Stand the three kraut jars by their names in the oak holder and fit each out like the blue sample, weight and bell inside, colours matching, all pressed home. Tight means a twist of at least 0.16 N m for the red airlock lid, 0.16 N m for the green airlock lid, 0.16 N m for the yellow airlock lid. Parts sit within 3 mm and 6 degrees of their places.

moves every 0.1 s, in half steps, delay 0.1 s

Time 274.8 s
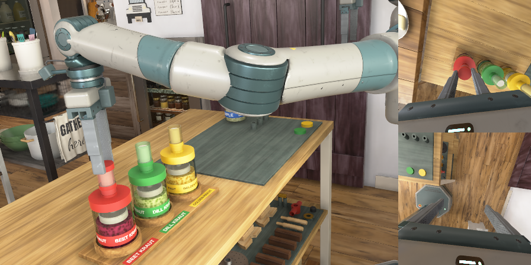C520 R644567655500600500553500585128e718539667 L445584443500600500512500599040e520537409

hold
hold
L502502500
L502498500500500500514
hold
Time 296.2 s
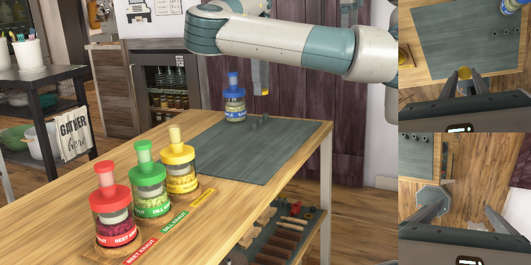C520 R644567655500600500553500585128e718540667 L538583555500600501554499584041e504525474

L384476378e501516355
L384476378e509516365
L382476380e516514373
L383476382502500498500
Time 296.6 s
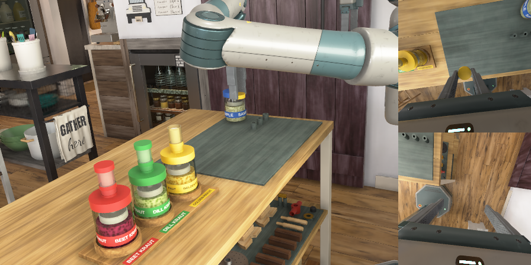C520 R644567655500600500553500585128e718540667 L519578535500600501554499584041e505527449

L385478382507500495500
L385480382512500492500
L385484382514500493500
L385492382514500493500e533528409
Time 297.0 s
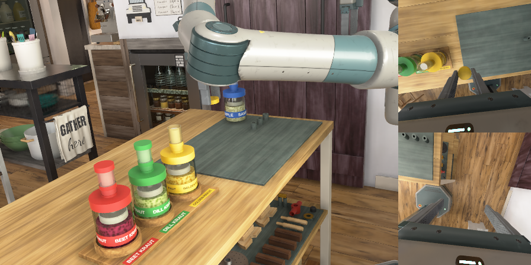C520 R644567655500600500553500585128e718540667 L499575516504600505554493584041e510532429

L388504387514500493500e533524421
L409522408514498493500
L433536431513498495500
L461532461
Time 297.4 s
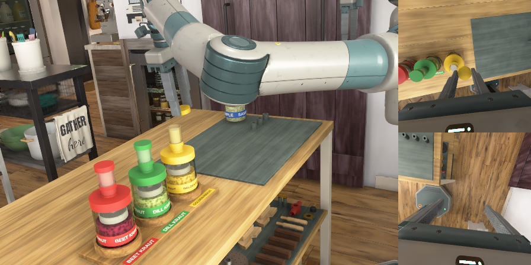C520 R644567655500600500553500585128e718540667 L481576498510599514553483583041e515537417

L483518482504500499500
hold
hold
hold
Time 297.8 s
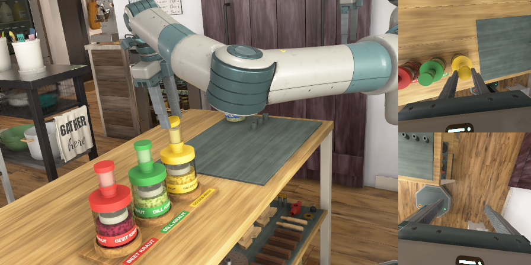C520 R644567655500600500553500585128e718540667 L478580494511598517553480583041e516538415

hold
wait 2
L504498501
hold
hold
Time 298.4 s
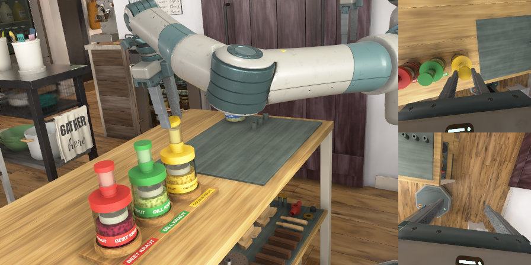C520 R644567655500600500553500585128e718540667 L478580495511598517553480583041e516538416

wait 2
L500506500
L500514500
L500516500
L502510500
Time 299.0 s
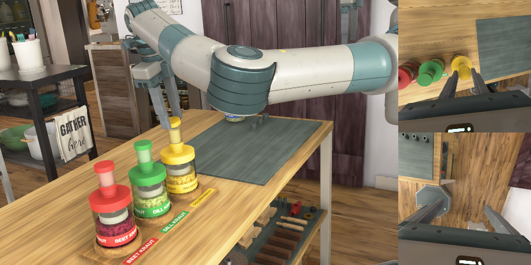C520 R644567655500600500553500585128e718540667 L478581495511598517553480583041e516539416

L505504505
L508500510
L508500510495500503500
L505500505493500507500
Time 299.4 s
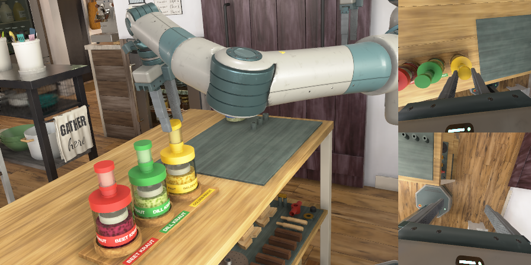C520 R644567655500600500553500585128e718540667 L478582496511598517553480583041e516539416

L504502503488500508500
L504506501483500511500
L500508498479500512500
L501510496479500514500
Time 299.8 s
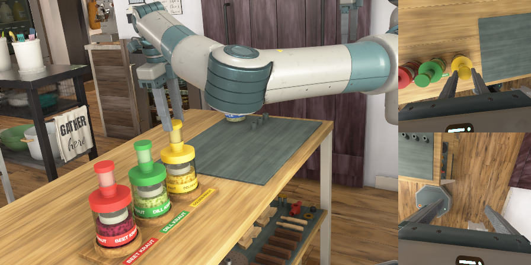C520 R644567655500600500553500585128e718540667 L479583496506599509553490584041e514538419

L499516496483500511500
L499522496
L499528496
L499536496
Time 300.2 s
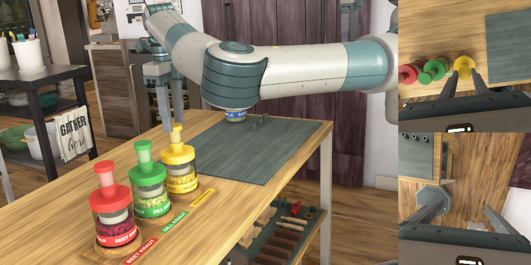C520 R644567655500600500553500585128e718540667 L478584496499600500554501584041e513538421

L497538495
L497538495
hold
L499536496
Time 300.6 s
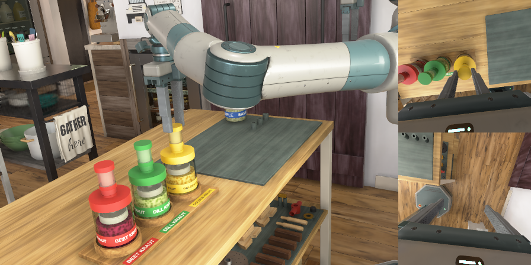C520 R645567655500600500553500585128e717540667 L478585496499600500554501584041e513538421

L498522498
L500508498
L500506498
hold
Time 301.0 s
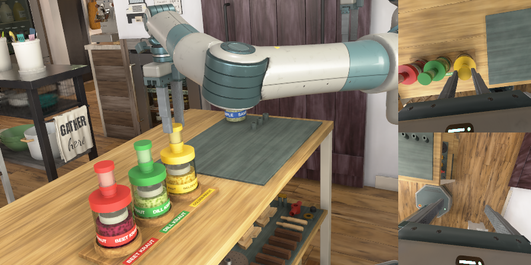C520 R644567655500600500553500585128e717540667 L478585496499600500554501584041e513538421

L502506498
hold
hold
hold
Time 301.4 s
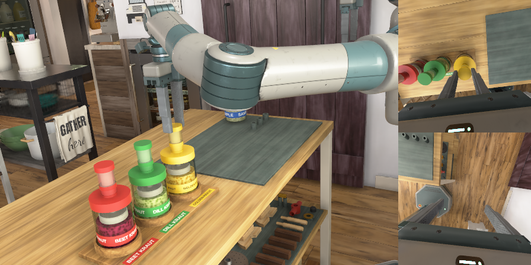C520 R644567655500600500553500585128e717540667 L478585496499600500554501584041e513538421

L500502498
L500498498500500498513
hold
hold
hold
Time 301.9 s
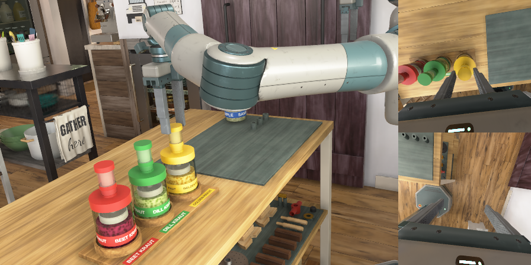C520 R644567655500600500553500585128e718540667 L478585496500600500554500584054e513538421

L503492496
L504466493e502482500
L505436485e504470499
L516410454
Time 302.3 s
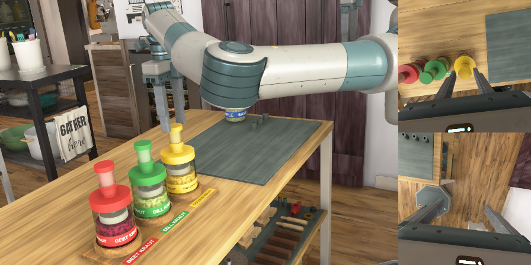C520 R644567655500600500553500585128e718540667 L478580495500600500554500584054e514536421

L525406417
L537430379
L542464354
L545496342
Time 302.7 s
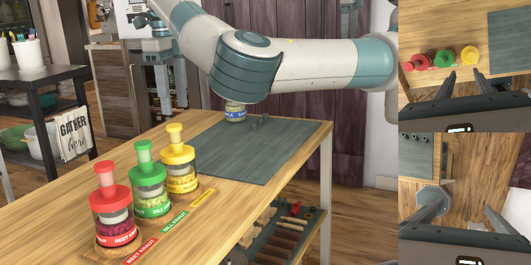C520 R644567655500600500553500585128e718540667 L483568478500600500554500584054e521534409

L544514344
L540526367
L534532397
L521524437
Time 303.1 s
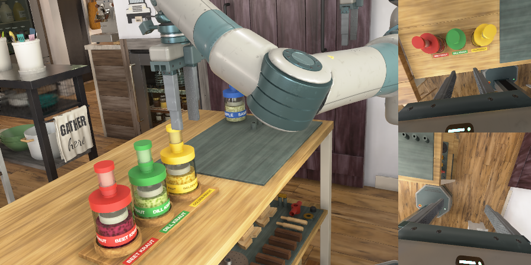C520 R644567654500600500553500585128e718540667 L490571454500600501554500584054e534540392

hold
hold
hold
hold
